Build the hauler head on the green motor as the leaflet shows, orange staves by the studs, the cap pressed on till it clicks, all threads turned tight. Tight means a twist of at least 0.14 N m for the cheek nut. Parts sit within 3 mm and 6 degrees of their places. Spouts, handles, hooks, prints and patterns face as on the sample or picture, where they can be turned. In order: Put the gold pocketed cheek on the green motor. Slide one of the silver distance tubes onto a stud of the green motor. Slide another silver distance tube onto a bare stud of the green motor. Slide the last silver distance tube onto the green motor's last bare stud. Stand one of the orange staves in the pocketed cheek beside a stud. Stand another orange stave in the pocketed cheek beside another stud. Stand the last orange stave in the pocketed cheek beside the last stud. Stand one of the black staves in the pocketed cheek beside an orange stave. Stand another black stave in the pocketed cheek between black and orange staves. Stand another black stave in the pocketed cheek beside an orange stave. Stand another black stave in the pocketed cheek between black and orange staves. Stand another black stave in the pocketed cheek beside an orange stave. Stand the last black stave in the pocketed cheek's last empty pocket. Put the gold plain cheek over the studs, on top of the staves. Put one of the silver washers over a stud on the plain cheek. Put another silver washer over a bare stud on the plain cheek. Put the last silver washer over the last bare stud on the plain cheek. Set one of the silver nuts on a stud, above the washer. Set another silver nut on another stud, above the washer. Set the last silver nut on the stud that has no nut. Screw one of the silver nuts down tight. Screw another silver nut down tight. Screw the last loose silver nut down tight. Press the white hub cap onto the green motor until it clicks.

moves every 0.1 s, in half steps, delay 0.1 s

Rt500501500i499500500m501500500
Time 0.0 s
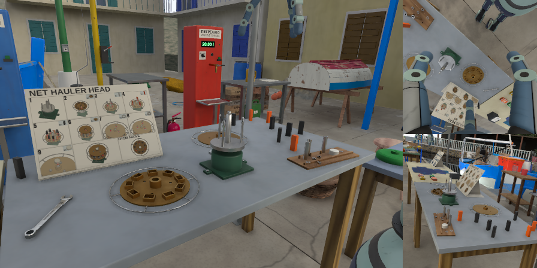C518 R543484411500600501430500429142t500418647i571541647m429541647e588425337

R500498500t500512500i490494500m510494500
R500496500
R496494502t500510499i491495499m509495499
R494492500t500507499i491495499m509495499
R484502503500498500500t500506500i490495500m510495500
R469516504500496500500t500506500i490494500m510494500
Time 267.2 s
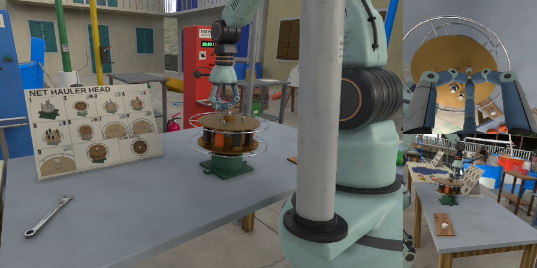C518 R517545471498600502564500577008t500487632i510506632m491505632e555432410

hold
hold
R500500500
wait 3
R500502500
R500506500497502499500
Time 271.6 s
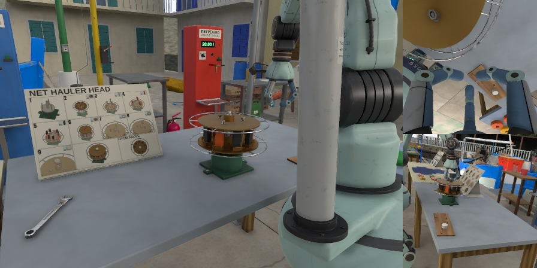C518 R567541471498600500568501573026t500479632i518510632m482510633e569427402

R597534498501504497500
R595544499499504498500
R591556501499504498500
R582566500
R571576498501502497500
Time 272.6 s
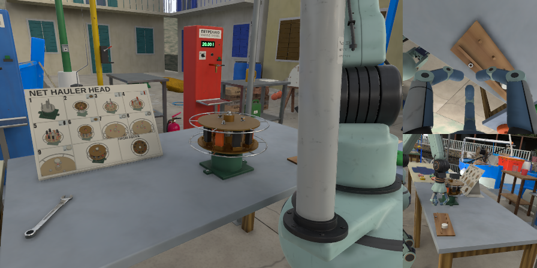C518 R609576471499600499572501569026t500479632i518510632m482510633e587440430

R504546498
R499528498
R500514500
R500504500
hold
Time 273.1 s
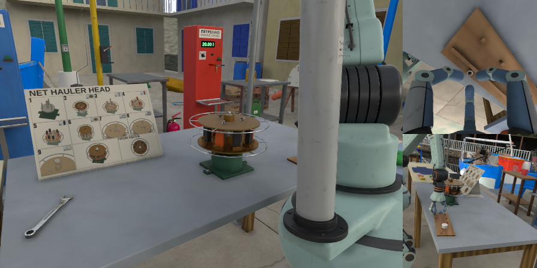C518 R610587471500600500573500568026t500479632i518510632m482510633e590447438

hold
hold
R500502500501506502500t500501500m501500500
R501502497503514501500
R503502497503524503500
R503502497505532507500
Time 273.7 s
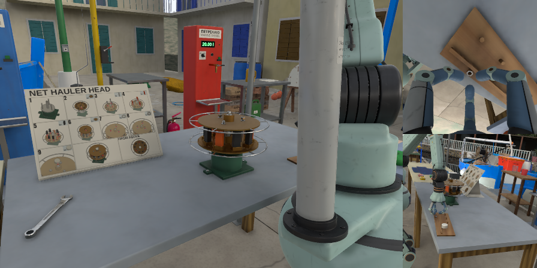C518 R610587471499600501576500565025t500480633i518510632m482510633e591447438

R504504494505536507500
R504504494507538506500
R504504494507536506500
R504504494505536507500
R504504494505536507500
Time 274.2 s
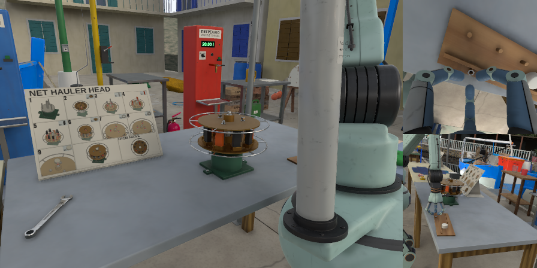C518 R611588470495600507593502536025t500480632i518510632m482510633e594447437

R504504494505538507500
R504504494505538507500
R503504497505534507500
R501502497503522503500
R501502497503510501500
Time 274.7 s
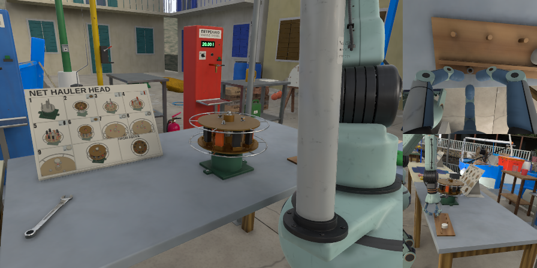C518 R612589468492599514600508502025t500480632i518510632m482510633e596447436

hold
R500500500500502500500
hold
hold
hold
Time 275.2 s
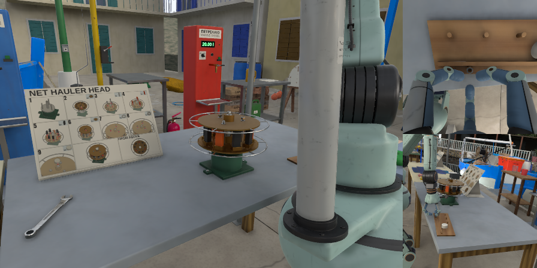C518 R612590468492598515600509497025t500480632i518510632m482510633e596447436

R500502500
R500506500
R500508500
R500506500
R500508500
R500510500
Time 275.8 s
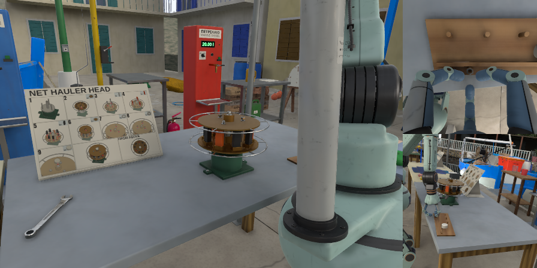C518 R612591468492598515600509497025t500480632i518510632m482510633e597448437

R500510500
R500510500
R500510500
R500510500
R500510500
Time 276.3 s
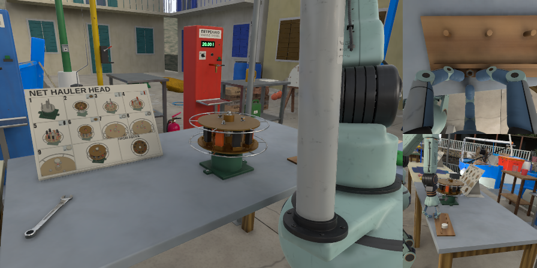C518 R612594468492598515600509497025t500480632i518510632m482510633e598450439

R500512500
R500500500i500500501
Rt500499501
hold
hold
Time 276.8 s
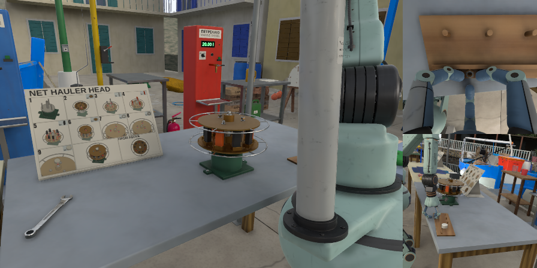C518 R612595468492598515600509497025t500480632i518510632m482510633e598451440

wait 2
R500500500m501499499
R499500503t500502499i497498499m504498498
Rt500504498i494497497m506496497
Rt500504498m505497497
Rt500504499i496498498m504498498
Ri497499499
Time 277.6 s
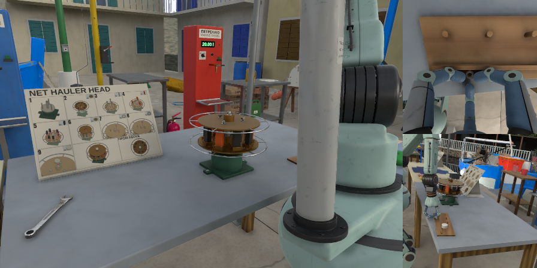C518 R612595469492598515600509497016t500483631i513508630m487507630e598451440

Ri499499500
Rt500501500m499500501
Ri500499501m499500502
hold
Ri500498500m500500501
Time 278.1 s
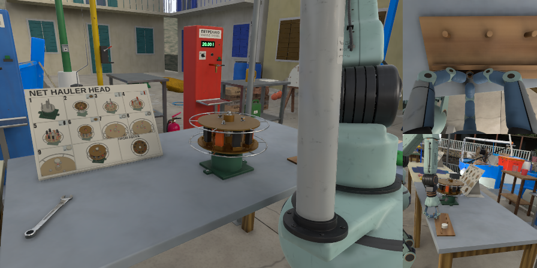C518 R612594468492598515600509497014t500484631i512508631m488506630e598451440

Rt500501500i499498499m501500500
hold
R500500500t500502500
R500498500
R500494500
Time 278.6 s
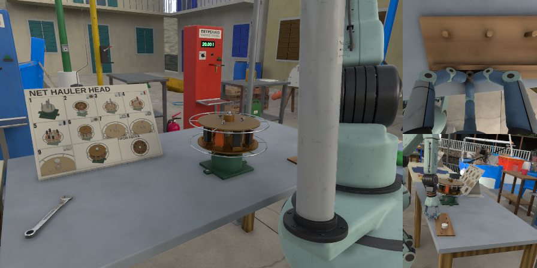C518 R612594468492598515600509497013t500484632i513508631m489507631e598451440

R500490500i498498499
R500486500
R500482500
R500484500
R500488500
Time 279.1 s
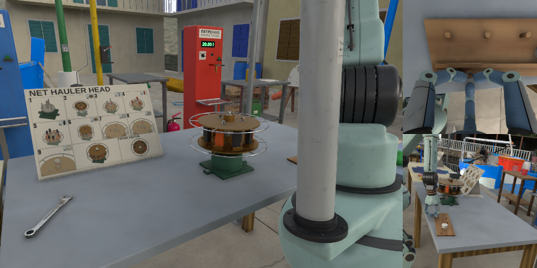C518 R612591468492598515600509497013t500484632i512508632m489507631e597448438

hold
R500496500
hold
hold
hold
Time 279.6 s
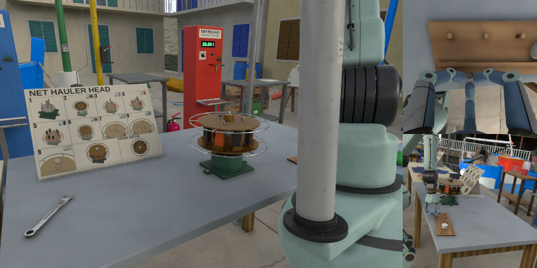C518 R612589468492598515600509497013t500484632i512508632m489507631e596447436

R500488500500496500500
R498472501500492500500
R496452500500490500500
R490436498498486501500
R479422496498482501500
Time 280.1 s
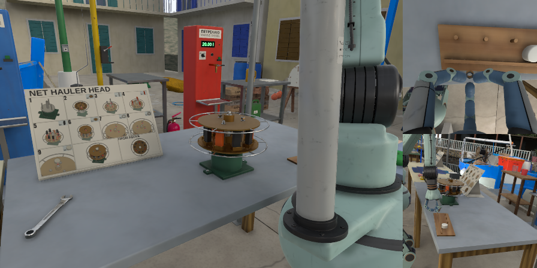C518 R611582468491598515600509503013t500484632i512508632m489507631e594443432

R465410495500478500500
R451414492498476501500t500502499m501499500
R437418490498476501500t500503498i497497498m502499499
R427426487498476501500
R420434486498476501500t500504498i496496498m502499499
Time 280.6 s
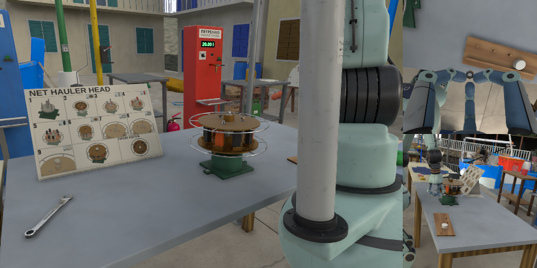C518 R598558466489599512597508524012t500485632i512508632m490506631e581430413

R415446488498476501500i496495497m502499499
R408454489499476503500
R404460488499476503500
R400464490499476503500
R400470488499476503500
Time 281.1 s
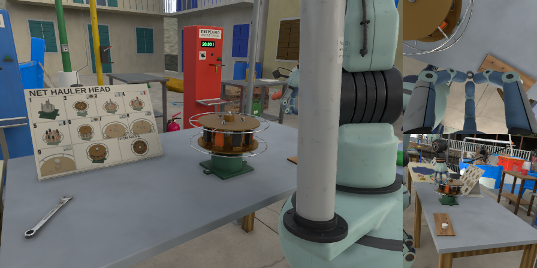C518 R574545461487599508589508545010t500485632i511509632m492505630e571425395

R397472487497476503500
R397474482497478503500
R398476480499478503500
R402478478499476503500
R402482478499476503500
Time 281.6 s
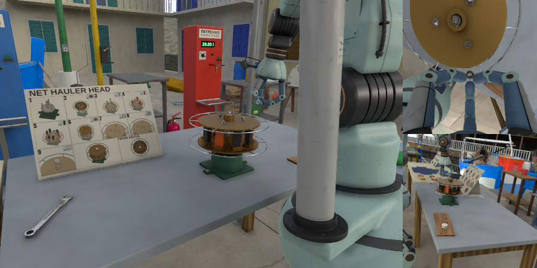C518 R547537456486599504577509563010t500485632i511509632m492505630e570424386

R402494478499478503500
R408506478499478503500
R423522482497482503500
R443536489497486503500
R465542495499488503500
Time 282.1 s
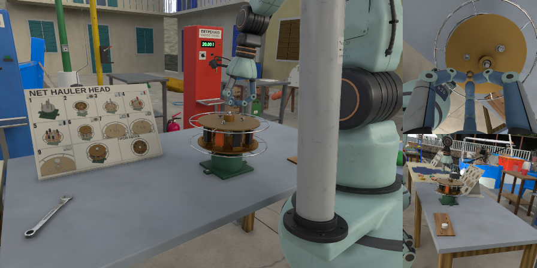C518 R524539450485599500564510577010t500485632i511509632m492505630e568424389

R481540497501488502500i498494497
R490534498500492500500t500503498i500495498m499501501
R497526499498494501500t500502498i500496499m498501501
R500514500
R500506500t500502499
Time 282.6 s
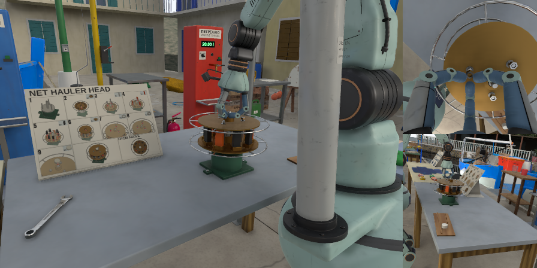C518 R521548450484599498557510582012t500485632i513508632m491506630e563426397

hold
hold
hold
hold
hold
R500500500504492498500
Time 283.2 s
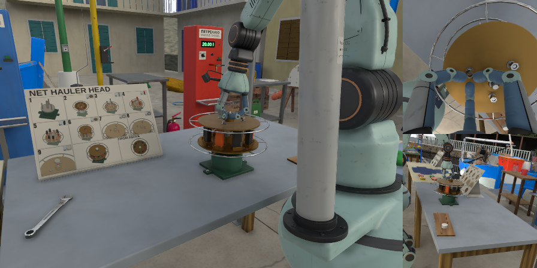C518 R520548450484599498557511582012t500484633i513507632m490506631e563426398

R500502500508480499500
R500504500508480499500
R503504501504488498500
R500504500
R500506500
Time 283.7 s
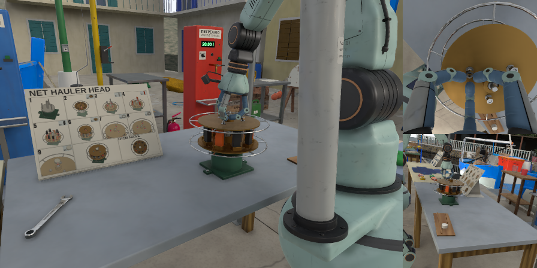C518 R521549450485599501546506588012t500484633i513507632m490506631e563426397

R500508500
R500508500
R500506500
R500506500
R500506500
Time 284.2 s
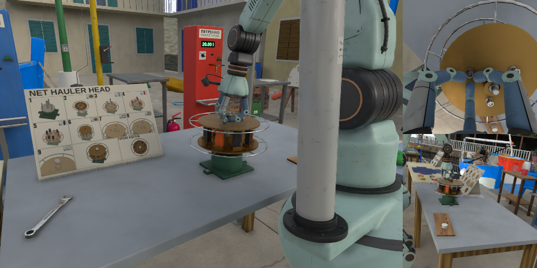C518 R521550450485599501546506588012t500484633i513507632m490506631e562427398

Ri497498498
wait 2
Rt500501500i498499499
Rt500500501i500499500
Rt500498500i502501500m498501500
Rt500495500i504502500m496502500
hold
Rt500498500m496502501
Rm496502502
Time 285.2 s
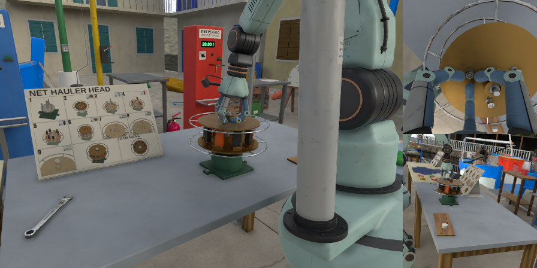C518 R521551450485599501546506588019t500480633i516509632m487507630e562427399

hold
hold
hold
R500484500m499501500
R497466499501500497500
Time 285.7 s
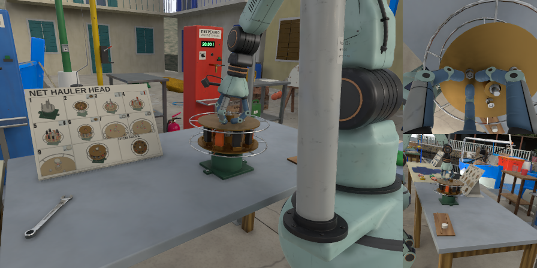C518 R521551450486599501546506588023t500480633i517510632m484509632e562427399

R486446497497500484500
R478434499497500471500
R486454502500500478500
hold
hold
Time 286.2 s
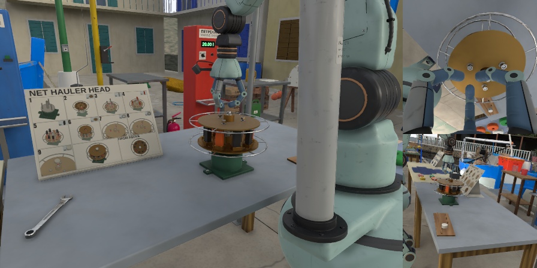C518 R518538450500600501547500588023t500480633i517510632m483510632e563426395

R500500500
Ri501500501m500500501
Rt500493506i507504506m494504506
Rt500477513i523513515m477513515
Rt500458515i539522515m461522515
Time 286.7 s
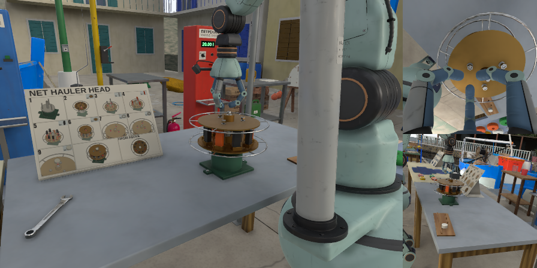C518 R518538450500600500547500588031t500477636i520512636m480512636e563426395

Rt500451509i545526508m455526508
Rt500465502i531518501m469518501
Rt500478497i518511497m482511497
hold
hold
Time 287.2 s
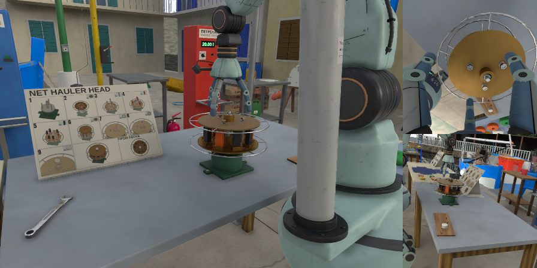C518 R518538450500600500547500588142t500421647i569540648m431540648e563426395

Rt500497499
Rt500499500
Rt500504501i497498500m503497500
R500502500505490496500t500514501i490494500m510494500
R499504498512478493500t500512500
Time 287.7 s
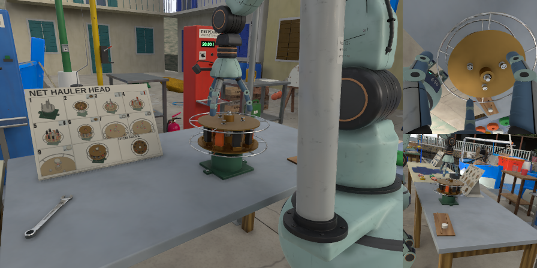C518 R518538450500600501546499589142t500420647i568540647m432539647e563426395

R499504498508456494500t500509499i491495499m509495499
R500504500502434495500t500506499i492495499m509495499
R500504500498432496500t500505500i491495500m509495500
R500504500498438496500t500505500i490494500m510494500
R500504500498444496500t500506500i490494500m510494500
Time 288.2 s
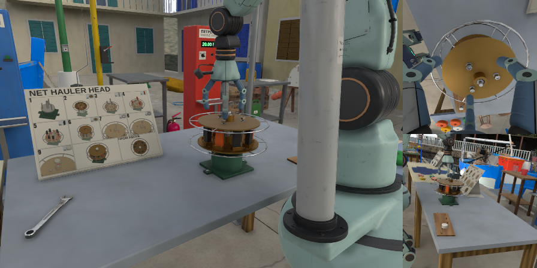C518 R518539450503600506497494600109t500435647i553531647m447531647e563426394

R500504500498444496500t500508500i490494500m510494500
R500504500497442497500t500508500i490494500m510494500
R500504500497444497500t500508500i490494500m510494500
R500504500498444496500t500508500i490494500m510494500
R500506500498444496500t500509500i490494500m510494500
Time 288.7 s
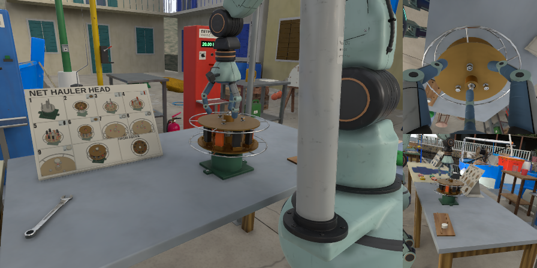C518 R518540450503600506446496584079t500446647i538522647m462522647e563426395

R500506500498444496500t500510500i489494500m511494500
R500504500498444496500t500512500i489494500m511494500
R500504500498444496500t500512500i489494500m511494500
R500504500497444497500t500512500i489494500m511494500
R500502500497444497500t500512500i490494500m510494500
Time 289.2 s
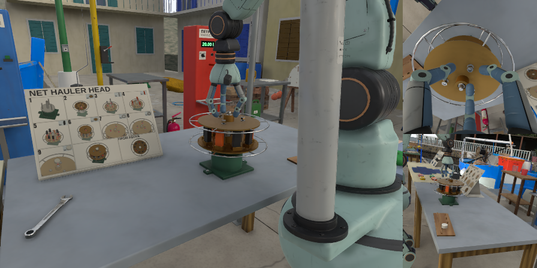C518 R518542450503600506410500544044t500463647i523513647m477513647e562426395

R500502500498444496500t500513500i495497500m505497500
R500502500498444496500t500513500i496497500m504498500
R500500500498444496500t500503499i496497498m504497498
R500500500498442496500t500508496i486492493m514492493
R500500500497444497500t500503499i496498498m504498498
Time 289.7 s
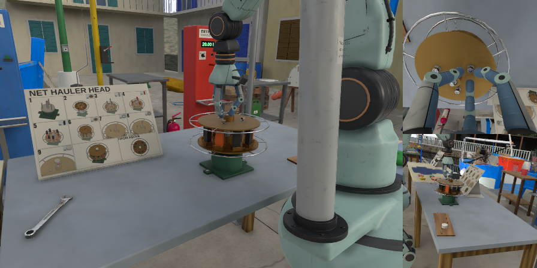C518 R518542450503600506400504492020t500478646i514508646m486508646e562426396

R500500500497444497500t500512496i489494494m511494494
R500500500499444498500t500518492i483490488m517490488
R500500500499444498500t500499502i507504503m493504503
R500500500498442496500m491506505
R500500500498442496500
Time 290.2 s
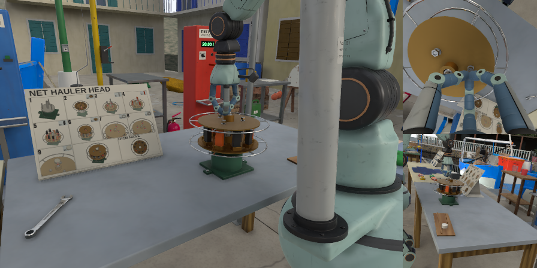C518 R518542450503600506419506442004t500488644i508503643m492503643e562426396

R498500501498444496500
R500500500498444496500
R500500500498442496500
R500500500497436497500i500500501
R500500500497430497500
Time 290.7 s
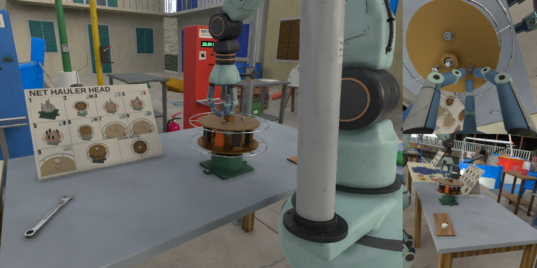C518 R518542450503600506462507408017t500483646i514508646m486508647e562426396

R500500500498442496500
R500500500499460498500
R500506500499478498500
R500512500
R500516500
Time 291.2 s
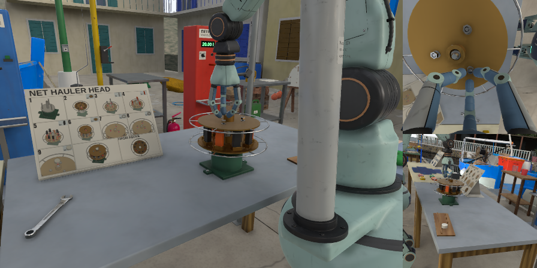C518 R518543450503600506501506400017t500483646i514508647m486508647e562426396

R500518500t500505500i495498500m504498500
R502516499500504500500
R500512500t500505500i496498500m505498500
R499506498t500505498i493495496m507496497
R499502498500502500500t500505498i492495496m507496496
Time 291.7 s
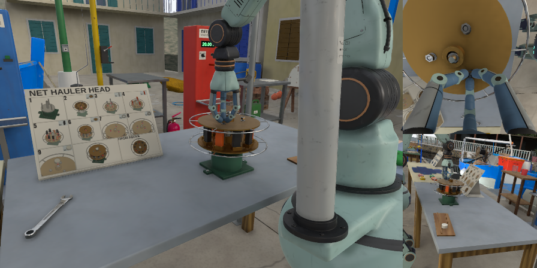C518 R518547450503600506500506400008t500488647i511506647m489506647e560427398

R500502500
Rt500504498i494498497
R500504500500502500500i494497497m505498497
R500504500501520502500t500503499i494497497m506497498
R500504500502544504500t500504498i493496496m507497497
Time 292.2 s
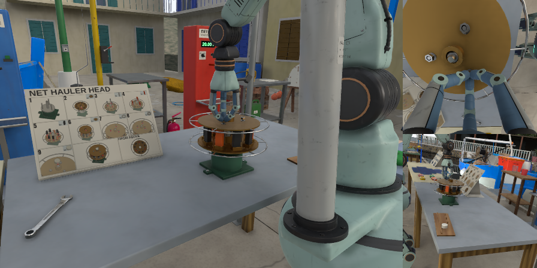C518 R518547449503600506496506400001t500491645i508503645m492504644e560427398

R501504502502570504500i491496495m508496496
R501506502502590506500t500505497m509496495
R501506502504600505500t500506497i489495494m510495494
R501504502504604505500
R501504502502604506500
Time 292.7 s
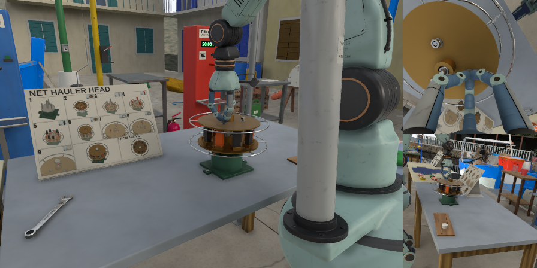C518 R518547449503600506429507430000t500493644i507503645m493503645e560427398

R501506502503604507500
R501506502504604505500
R503504501504602505500
R502504499502602506500i490495494
R502506499503604507500t500505498m509495495
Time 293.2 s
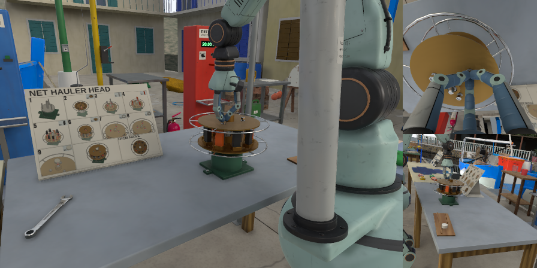C518 R518547450503600507402502519000t500493644i507504645m493504645e560427398

R502506499504604505500
R502506499504602505500t500504498i491495495
R500506500502604506500
R500506500503604507500t500503498i492495495m508496495
R500506500503604507500i492496496m507496496
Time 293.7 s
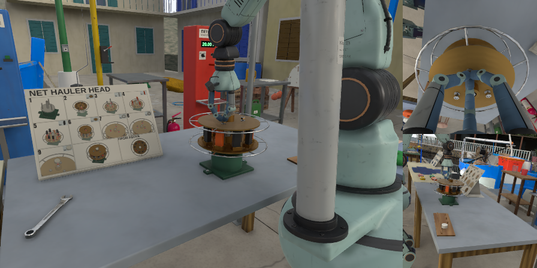C518 R518547450503600506461496592000t500493644i507504645m493504645e560427398

R500506500502602506500i492495495m508496495
R499506498504602505500t500504498i490494494m510495494
R499506498504604505500t500505498m510494494
R499506498503604507500t500506497i489493493m511494493
R499506498503604507500
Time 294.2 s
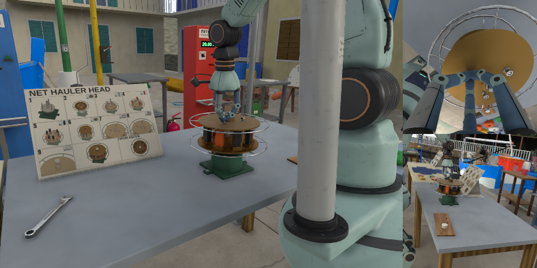C518 R518547450503600506553493585000t500493644i507504645m493504645e560427398

R499506498504604505500t500505497i489493493
R499506498504604505500m510494494
R500506500503604507500
R498506501503602507500
R497506499504594505500t500506497m511494493
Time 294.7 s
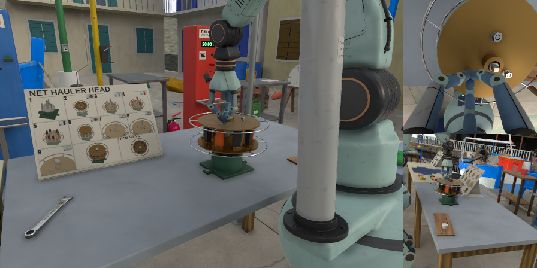C518 R518547450503600506600497504000t500493644i507504645m493504645e560427398

R498506501503584503500i488493492
R498506501502562504500t500503499i491495495m508496496
R498504501501536502500t500497501i499500499m500500499
R498500501500504500500t500492502i506504501m494503502
R498494501499476498500t500491502m493504502
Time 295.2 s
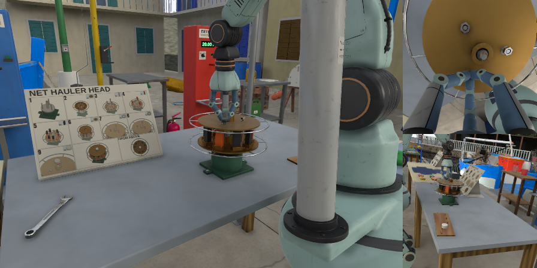C518 R518547449503600506587500450001t500492644i507504645m493504644e560427398

R500492500499448498500t500492502
R500496500497428497500t500497501i503502501
R500500500496412495500
R500500500498402494500
R500500500498398494500
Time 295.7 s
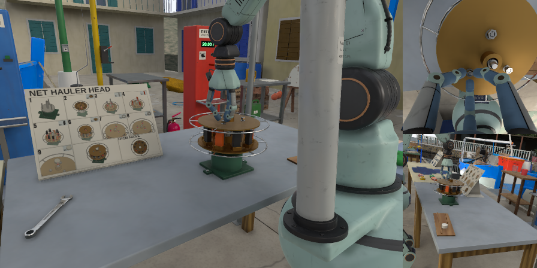C518 R518546450503600506599496511016t500483647i513508646m486508646e560427398

R500500500495398493500
R500500500495396493500
R500500500496396495500
R500500500498398494500
R500500500498396494500
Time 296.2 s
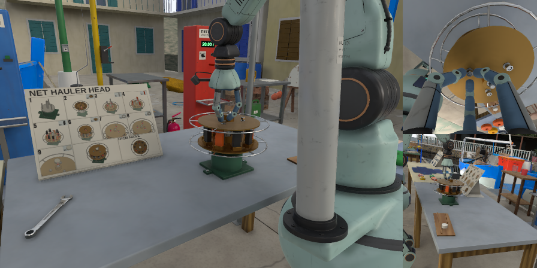C518 R518546450503600506546493589016t500484647i514508647m486508646e560427398

R500500500495398493500
R500502500495398493500
R500502500496398495500
R500500500498396494500
R500500500498398494500
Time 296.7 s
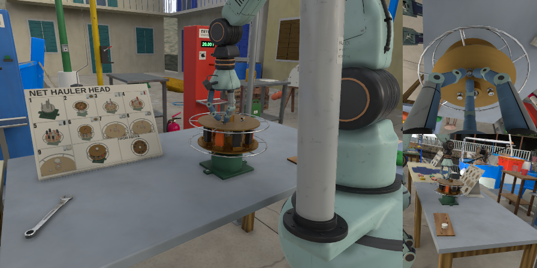C518 R518546450503600506452496587016t500484647i514508647m486508646e560427398

R500500500495398493500
R500500500495398493500
R500500500498398494500
R500500500498398494500
R500500500497398493500
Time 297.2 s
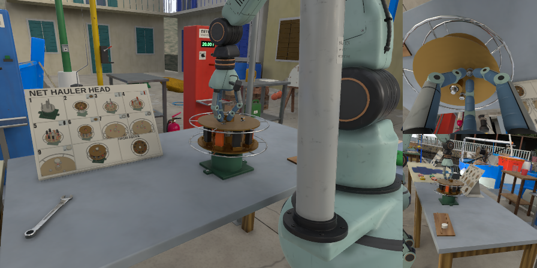C518 R518546450503600506400502509016t500484647i514508647m486508646e560427398

R500500500497398493500
R500500500496396495500
R500500500496398495500
R500500500497398493500
R500502500498404494500
